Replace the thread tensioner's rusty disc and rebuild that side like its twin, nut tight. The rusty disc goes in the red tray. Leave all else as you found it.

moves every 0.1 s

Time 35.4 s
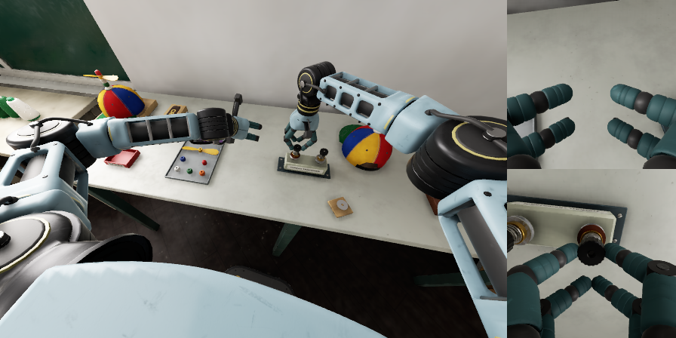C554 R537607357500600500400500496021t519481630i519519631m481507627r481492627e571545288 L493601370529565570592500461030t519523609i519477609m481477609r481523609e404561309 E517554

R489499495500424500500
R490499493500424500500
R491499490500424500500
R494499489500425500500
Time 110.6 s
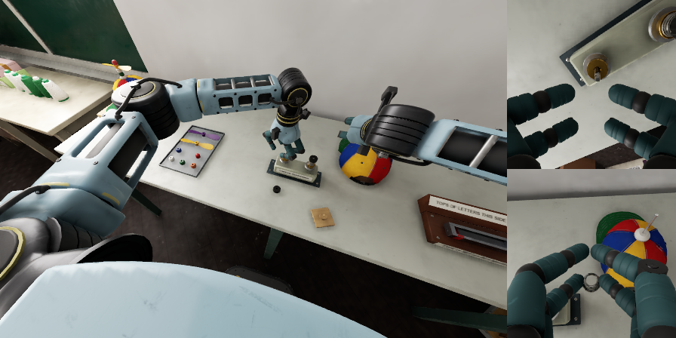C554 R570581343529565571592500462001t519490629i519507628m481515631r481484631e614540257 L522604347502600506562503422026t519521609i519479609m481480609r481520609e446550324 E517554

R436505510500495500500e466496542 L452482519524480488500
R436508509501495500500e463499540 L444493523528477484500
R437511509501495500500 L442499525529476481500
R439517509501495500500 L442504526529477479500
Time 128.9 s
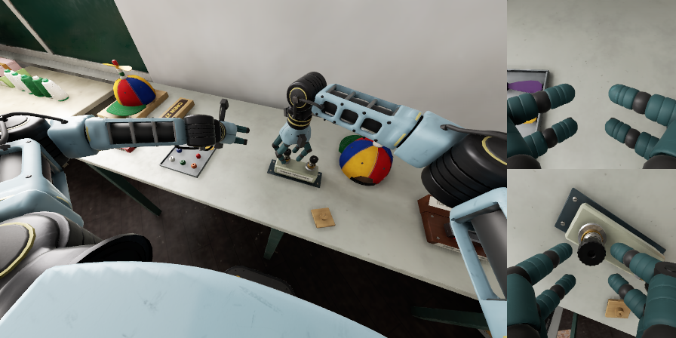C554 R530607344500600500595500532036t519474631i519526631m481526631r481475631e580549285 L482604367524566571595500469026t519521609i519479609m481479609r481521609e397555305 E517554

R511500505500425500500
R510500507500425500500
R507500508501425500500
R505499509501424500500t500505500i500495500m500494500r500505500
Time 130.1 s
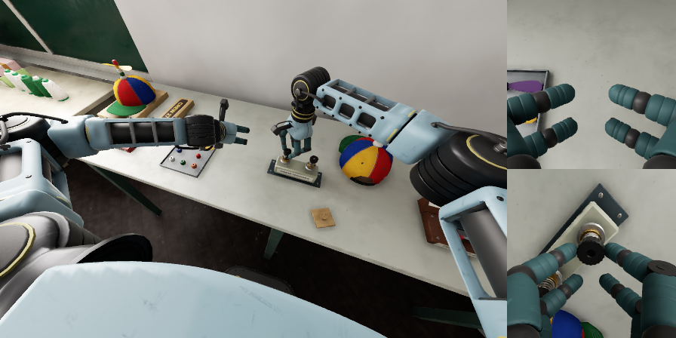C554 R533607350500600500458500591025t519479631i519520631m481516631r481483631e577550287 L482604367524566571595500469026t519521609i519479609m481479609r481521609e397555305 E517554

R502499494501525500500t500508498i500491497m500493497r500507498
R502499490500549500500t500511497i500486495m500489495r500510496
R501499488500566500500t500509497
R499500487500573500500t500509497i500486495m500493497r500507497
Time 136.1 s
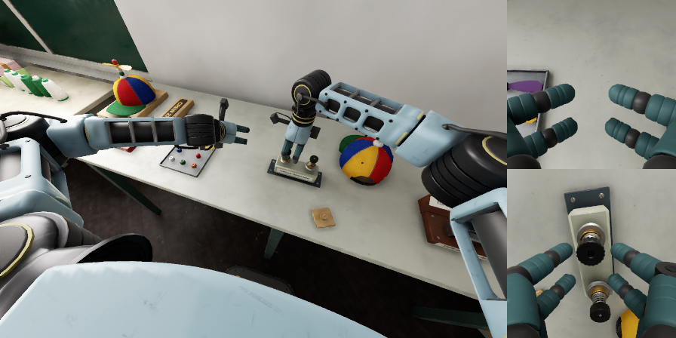C554 R533607346500600500535500594036t519474631i519526631m481526631r481475631e580549285 L482603367524566571595500469026t519521609i519479609m481479609r481521609e397554305 E517554

R502499510500425500500t500511499i500489500m500489500r500510500
R500499510500428500500t500505500
R499500507501449500500t500499500i500496500m500496500r500504500
R500500503501473500500t500502500
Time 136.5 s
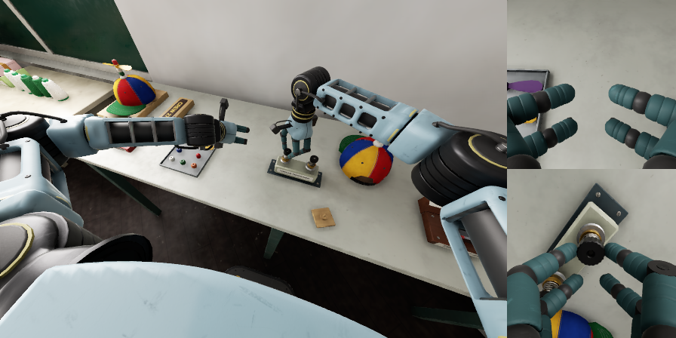C554 R533607350500600500462500593024t519479631i519520631m481517631r481483631e577550287 L482603367524566571595500469026t519521609i519479609m481479609r481521609e397554305 E517554

Rt500506498i500495498m500496498r500504498
Rt500510497i500490496m500491496r500509496
Rt500510497i500487496m500489496r500511496
R501499498500504500500
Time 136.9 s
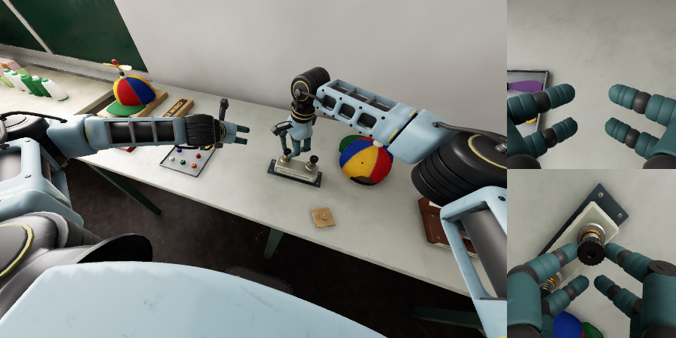C554 R533607350500600500458500591021t519482631i519519631m481509628r481491628e577550287 L482603367524566571595500469026t519521609i519479609m481479609r481521609e397554305 E517554

R502499495500525500500i500487496
R502499491500549500500
R501499488500566500500
R499499487500573500500
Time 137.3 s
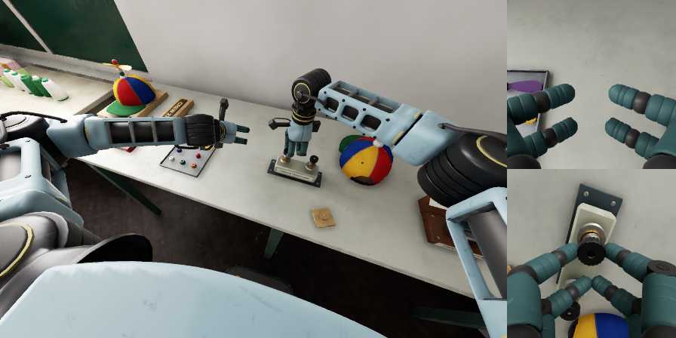C554 R533607347500600500512500599021t519481631i519519631m481507627r481493627e579549286 L482603367524566571595500469026t519521609i519479609m481479609r481521609e397554305 E517554

R497499488500575501500
R494499488500576501500
R492500490500576501500
R490500492500576500500
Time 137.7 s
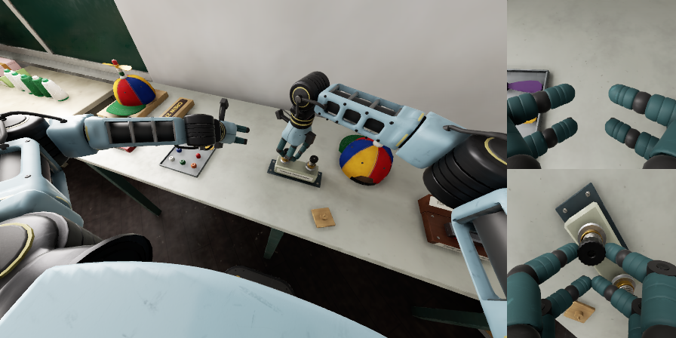C554 R531607344500600500585500553021t519482631i519519631m481507627r481493627e581549285 L482603367524566571595500469026t519521609i519479609m481479609r481521609e397554305 E517554

R489499495500576500500e493497502
R489499497500576500500e492496502
R489499500500576501500
R489499503500576501500
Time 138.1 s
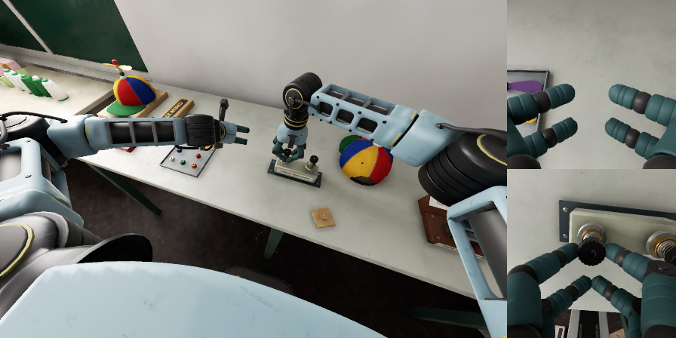C554 R527607344500600500594500467021t519482631i519519631m481507627r481493627e579548286 L482603367524566571595500469026t519521609i519479609m481479609r481521609e397554305 E517554

R491499505500576501500
R492500507500575500500
R494500509500575500500
R496500510500575500500
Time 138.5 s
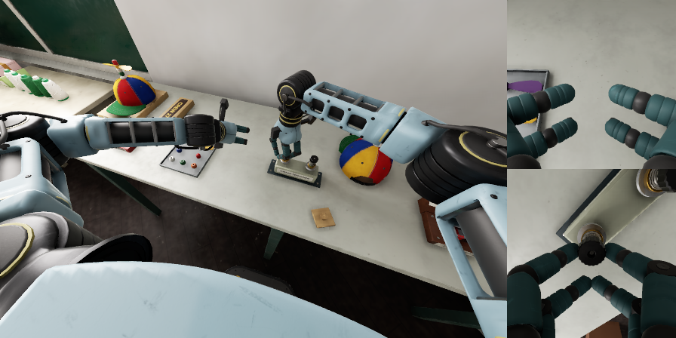C554 R524607346500600500534500406021t519482631i519519631m481507627r481493627e574549287 L482603367524566571595500469026t519521609i519479609m481479609r481521609e397554305 E517554

R499499510500576500500
R502499510500576500500
R505499510500576500500
R507500509501575500500
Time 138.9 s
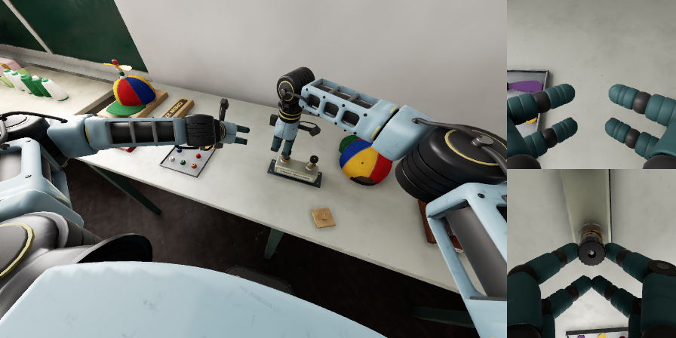C554 R525607350500600499448499415021t519482631i519519631m481507627r481493627e570549288 L482603367524566571595500469026t519521609i519479609m481479609r481521609e397554305 E517554

R509500507501575500500
R511500505500576500500
R512499503500576500500
R512499500500576500500
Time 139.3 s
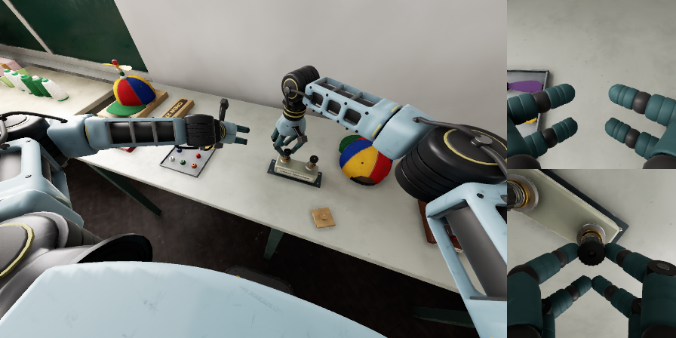C554 R528607352500600500401500487021t519482631i519519631m481507627r481493627e570548288 L482603367524566571595500469026t519521609i519479609m481479609r481521609e397554305 E517554

R512499497500575500500
R512500495500571500500t500506498i500490497r500501500
R508500496500551500500t500502499i500497499m500499500
R505500497500528500500t500499500i500501500m500501500r500499500
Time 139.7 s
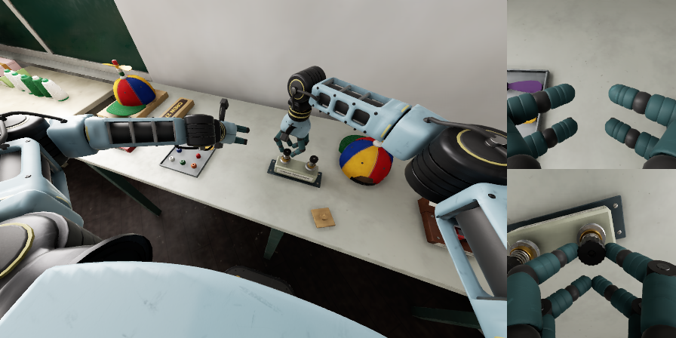C554 R531607352500600500418500558022t519481631i519519631m481507627r481493627e573548287 L482603367524566571595500469026t519521609i519479609m481479609r481521609e397554305 E517554

Rt500497500i500503500m500503500r500497500
Rt500495500i500505500m500506500r500495500
Rt500492500i500508500m500513502r500487502
Rt500495500i500505500m500514503r500486503
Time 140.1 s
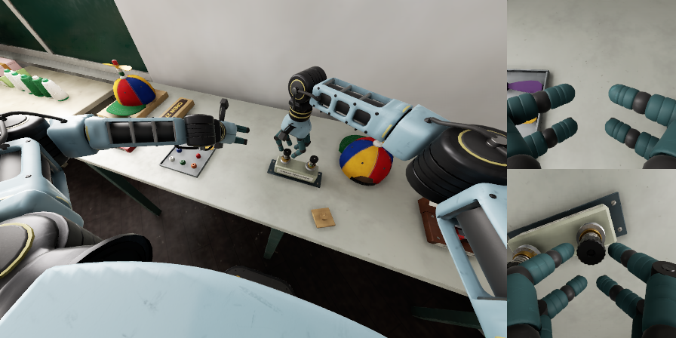C554 R532607352500600500421500561035t519474631i519525631m481515628r481485628e574548287 L482603367524566571595500469026t519521609i519479609m481479609r481521609e397554305 E517554

Rt500498500i500502500m500512503r500488503
Rm500508502r500492502
hold
R500499499500496500500
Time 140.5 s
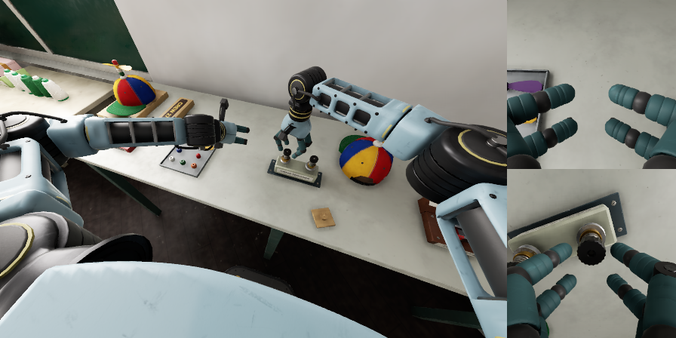C554 R532607352500600500421500561036t519474631i519526631m481525631r481475631e574548287 L482603367524566571595500469026t519521609i519479609m481479609r481521609e397554305 E517554

R497499500500475500500
R493499501500451500500
R490499501501434500500r500499500
R489499500501427500500
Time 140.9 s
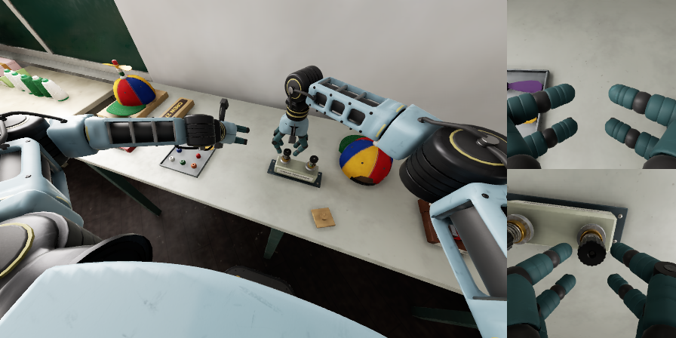C554 R529607352500600500401500510036t519474631i519526631m481525631r481475631e571548288 L482603367524566571595500469026t519521609i519479609m481479609r481521609e397554305 E517554

R488499497501425500500
R489499495500424500500
R491499492500424500500
R492499490500424500500
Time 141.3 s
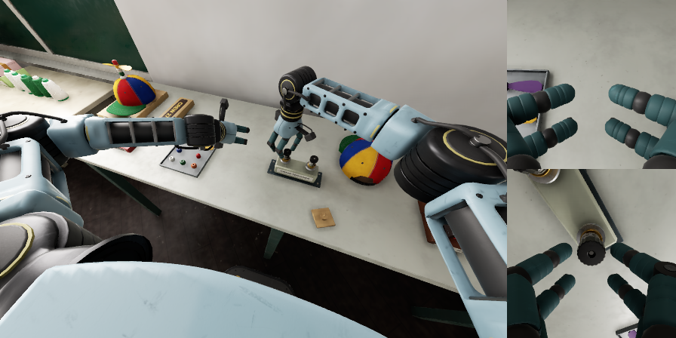C554 R526607351500600500422500437036t519474631i519526631m481525631r481474631e570549288 L482603367524566571595500469026t519521609i519479609m481479609r481521609e397554305 E517554

R494499488500425500500
R497499488500425500500
R500499487500425500500
R502499487500424500500
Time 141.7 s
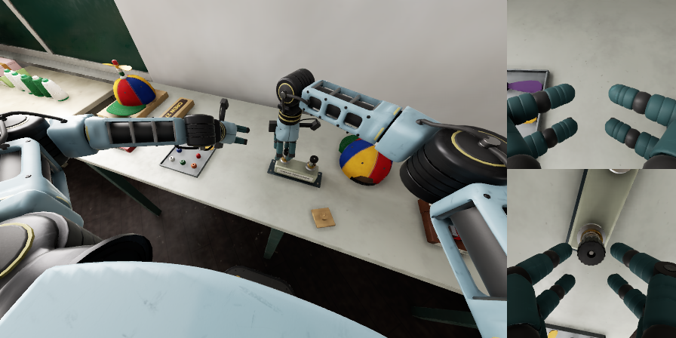C554 R524607347500600500511500401036t519474631i519526631m481525631r481474631e572549288 L482603367524566571595500469026t519521609i519479609m481479609r481521609e397554305 E517554

R504499487501424500500
R507499488500424500500
R509499490500424500500
R511500492500425500500
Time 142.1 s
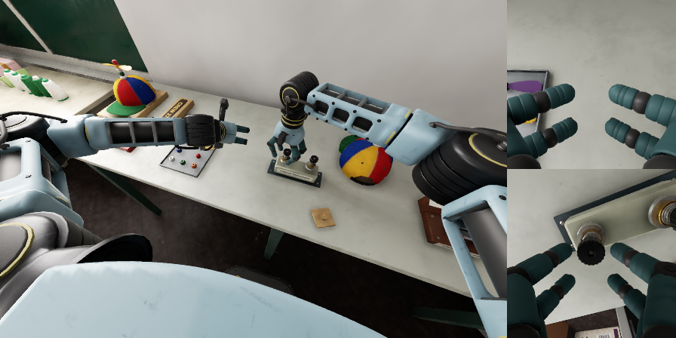C554 R526607344500600500584500447036t519474631i519526631m481525631r481474631e577549287 L482603367524566571595500469026t519521609i519479609m481479609r481521609e397554305 E517554

R512500495500425500500
R512500497500425500500
R512499500500424500500
R512499502500424500500
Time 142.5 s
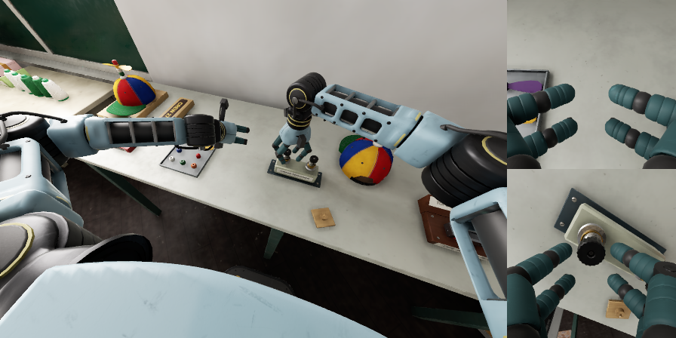C554 R530607344500600500595500532036t519474631i519526631m481525631r481474631e580549285 L482603367524566571595500469026t519521609i519479609m481479609r481521609e397554305 E517554

R511499505500424500500
R510500507500424500500
R507500508500424500500
R505500509500424500500t500506500i500494500m500495500r500505500
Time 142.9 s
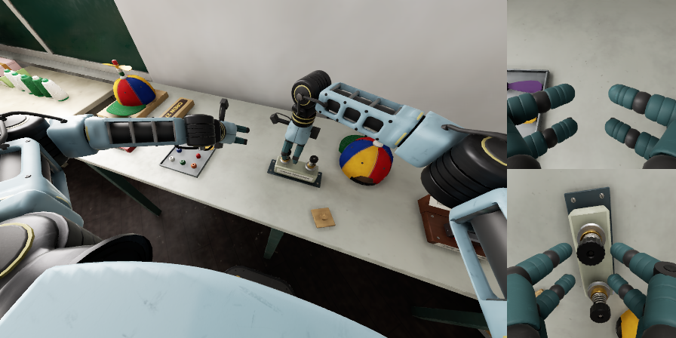C554 R533607346500600500534500594036t519474631i519526631m481525631r481474631e580549285 L482603367524566571595500469026t519521609i519479609m481479609r481521609e397554305 E517554

R502499510500425500500t500502500i500498500m500499500r500502500
R500499510501429500500t500504499i500492498m500493499r500507499
R499499507501449500500t500505500i500495500m500496500r500504500
Rt500504500r500504500
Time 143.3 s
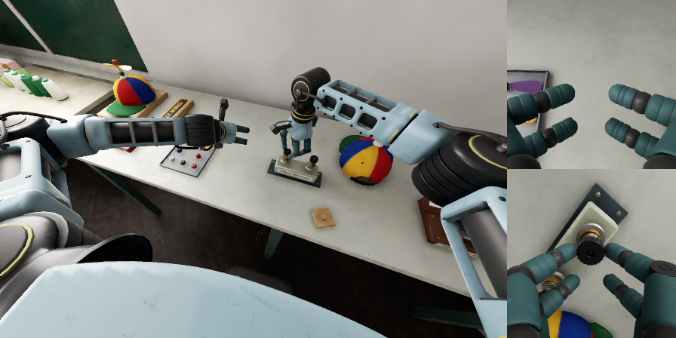C554 R533607350500600500462500592024t519479631i519520631m481520630r481480630e577550286 L482603367524566571595500469026t519521609i519479609m481479609r481521609e397554305 E517554

Rt500504501i500497501m500497501r500503501
R501500499500498500500t500498500i500501500m500496500r500504500
Rt500501500i500499500m500498500r500502500
R501500498500504500500t500504499i500494498m500496499r500504499
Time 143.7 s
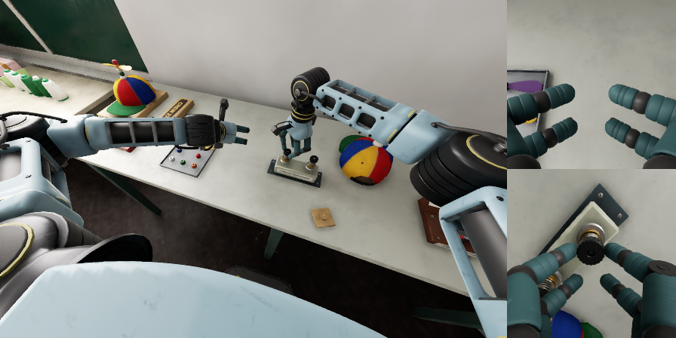C554 R533607350500600500458500591024t519479631i519520631m481517631r481483631e577550287 L482603367524566571595500469026t519521609i519479609m481479609r481521609e397554305 E517554

R502500494500525500500t500508497i500488496m500492497r500508497
R502499490500549500500t500510497i500486495m500489496r500511496
R501499488500566500500t500509497
R499499487500573500500i500485495
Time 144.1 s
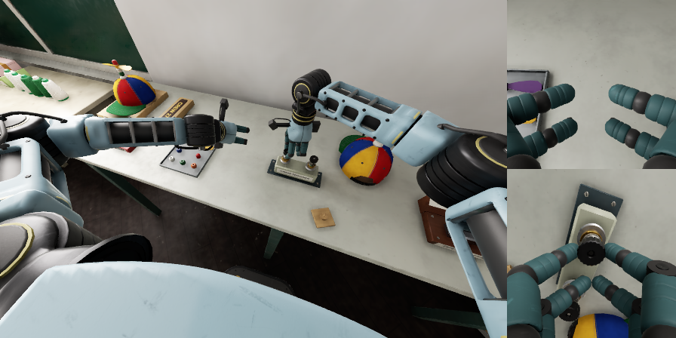C554 R533607347500600500512500599021t519481631i519518631m481507627r481492627e579550286 L482603367524566571595500469026t519521609i519479609m481479609r481521609e397554305 E517554

R496499487500575500500
R494499488500576500500 L500499499
R492499490500576500500
R490499492500576501500
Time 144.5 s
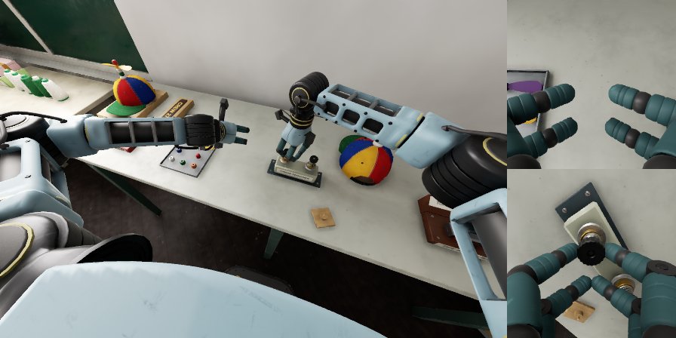C554 R531607344500600500585500553020t519481631i519518631m481507627r481493627e581550285 L482603367524566571595500469026t519521609i519479609m481479609r481521609e397554305 E517554

R489499495500576501500e495498502
R489499497500576501500e491497502
R489499500500576500500
R489499503500575500500
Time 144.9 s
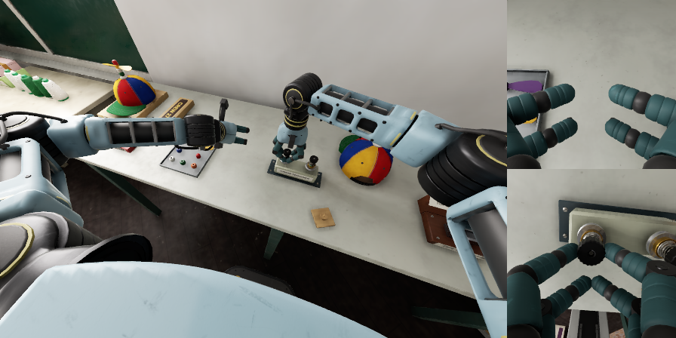C554 R527607344500600500594500467020t519481631i519518631m481507627r481493627e579549286 L482603367524566571595500469026t519521609i519479609m481479609r481521609e397554305 E517554

R490499505500575500500
R492499507500575500500
R494499509500576500500
R496499510501576500500
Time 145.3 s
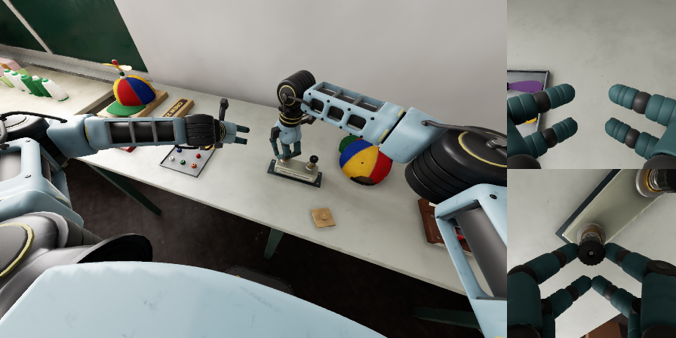C554 R524607346500600499534499406020t519482631i519518631m481507627r481493627e574549287 L482603367524566571595500469026t519521609i519479609m481479609r481521609e397554305 E517554

R499499511501576500500
R502499511501575500500
R505499510500575500500
R507500509500575500500
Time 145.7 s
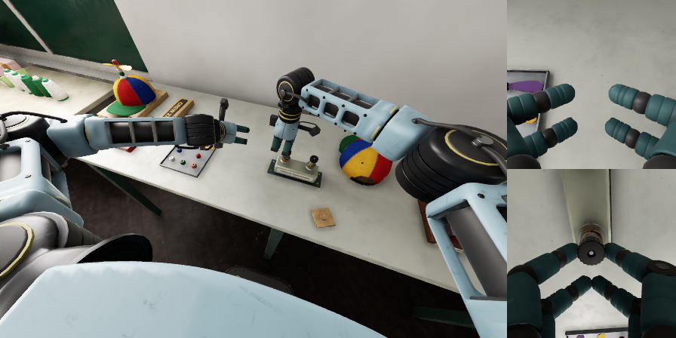C554 R524607350500600500458500409020t519482631i519518631m481507627r481493627e570549288 L482603367524566571595500469026t519521609i519479609m481479609r481521609e397554305 E517554

R509500507500576500500
R511499505501576500500
R512499503501576500500
R513499500500575500500
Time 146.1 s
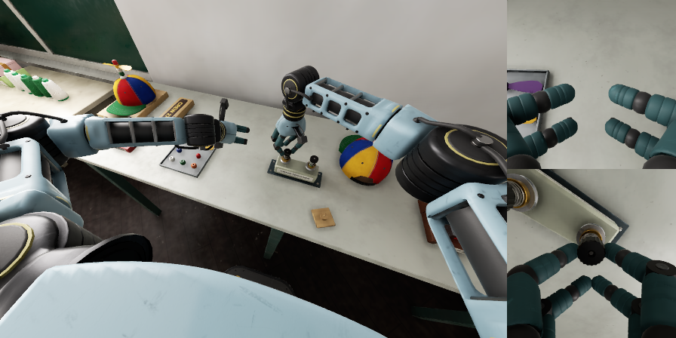C554 R528607352500600500401500487020t519482631i519518631m481507627r481493627e570549288 L482603367524566571595500469026t519521609i519479609m481479609r481521609e397554305 E517554

R513499498500575500500
R512500496500571500500t500506498i500489496
R508500495500551500500t500502500i500496499m500499500r500501500
R505499496500528500500t500499500i500501500m500501500r500499500
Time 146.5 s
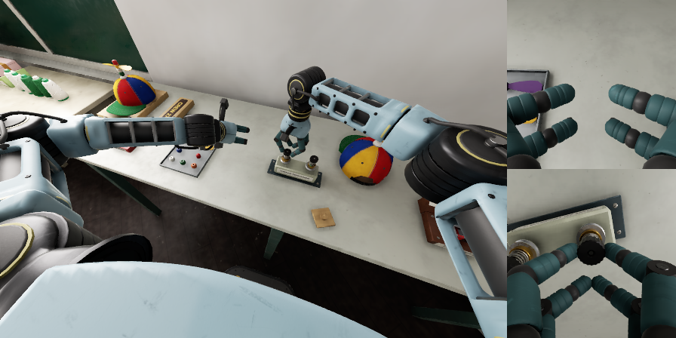C554 R531607352500600500418500557022t519481631i519519631m481507627r481493627e573548288 L482603367524566571595500469026t519521609i519479609m481479609r481521609e397554305 E517554

Rt500497500i500503500m500503500r500497500
Rt500495500i500505500m500506501r500494501
Rt500492500i500507500m500514502r500487502
Rt500496500i500505500m500514503r500486503
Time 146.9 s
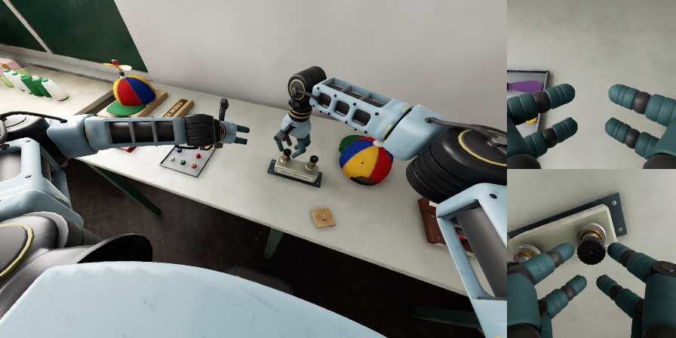C554 R531607352500600500421500561034t519474631i519525631m481516629r481485629e574548287 L482603367524566571595500469026t519521609i519479609m481479609r481521609e397554305 E517554

Rm500512503r500488503
Rm500507502
R499500500500487500500m500504501r500496501
R495500501500463500500
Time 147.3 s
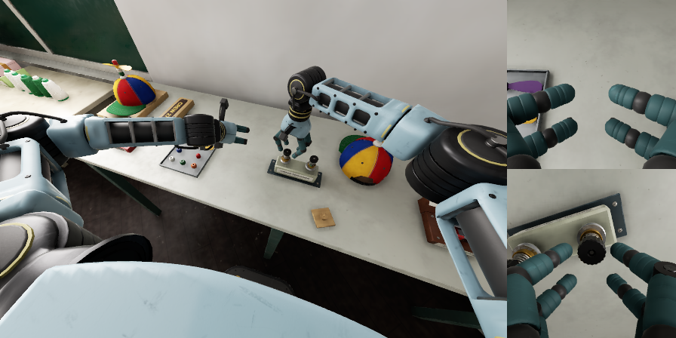C554 R531607352500600500416500555036t519474631i519526631m481525631r481476631e573548287 L482603367524566571595500469026t519521609i519479609m481479609r481521609e397554305 E517554

R491500502500441500500m500502500r500498500
R489499501500429500500
R489499499500426500500
R489499496500425500500
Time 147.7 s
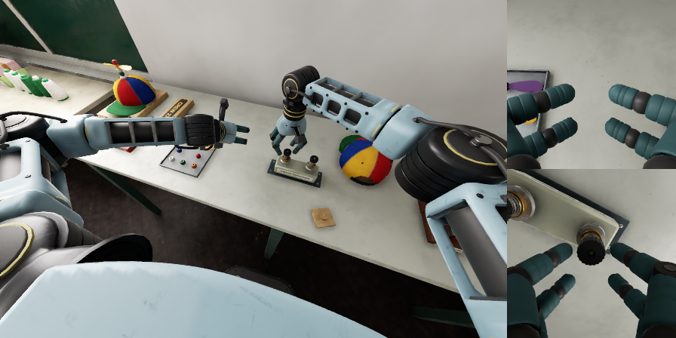C554 R528607352500600500403500477036t519474631i519526631m481526631r481474631e570549288 L482603367524566571595500469026t519521609i519479609m481479609r481521609e397554305 E517554

R490499493500424500500
R491499491500424501500
R493499489500424501500
R495500488501424500500
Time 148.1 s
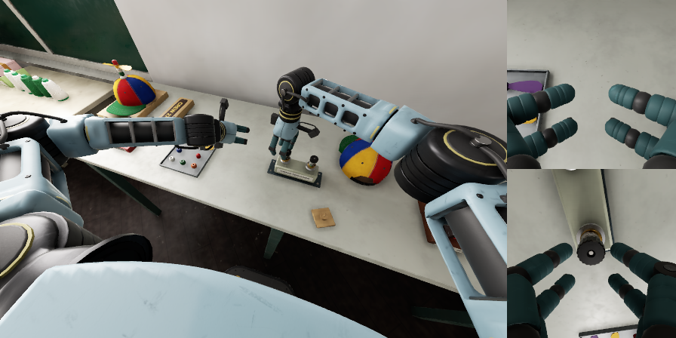C554 R524607350500600500457500410036t519474631i519526631m481526631r481474631e570549288 L482603367524566571595500469026t519521609i519479609m481479609r481521609e397554305 E517554

R498500487501424500500
R501499487500425500500
R504499487500425500500
R506499488500425500500
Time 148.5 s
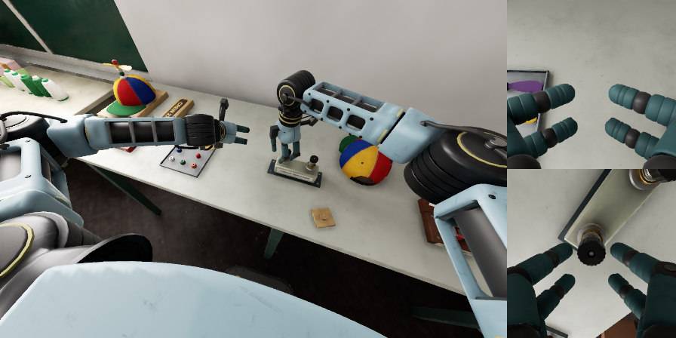C554 R525607346500600500543500410036t519474631i519526631m481526631r481474631e574549287 L482603367524566571595500469026t519521609i519479609m481479609r481521609e397554305 E517554

R508500489500424500500
R510499491500424500500
R511499493500424500500
R512499496500425500500
